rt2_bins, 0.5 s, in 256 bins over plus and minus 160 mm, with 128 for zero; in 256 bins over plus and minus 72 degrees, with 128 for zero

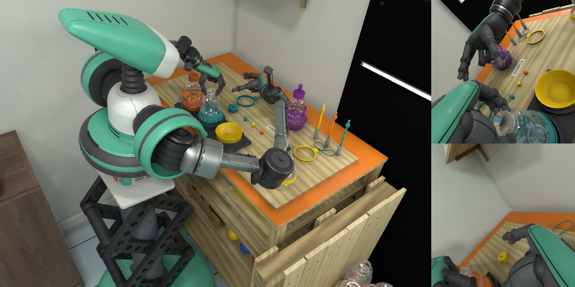R 505 85 1082, -46 83 -33, 87 49 1, 96, tips 15 -13 123, 24 105 125, 7 106 125, -10 41 66, -21 39 59. L 404 141 1044, 3 -1 -100, -86 51 -3, 28, tips 14 -23 124, 24 -66 125, 6 -67 123, -10 -43 56, -22 -42 51. Base. Camera -295 -858 1848, 44 61 -66, 82 -57 2

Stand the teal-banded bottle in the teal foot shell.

0 128 128 128 128 128 128 1 128 128 128 128 128 128 128 128 128 128 128 128 128 128 128 128 128 124 128 128 128 219 128 126 126 128 130 127 128 130 128 128 128 128 128 128 128 128 128 128
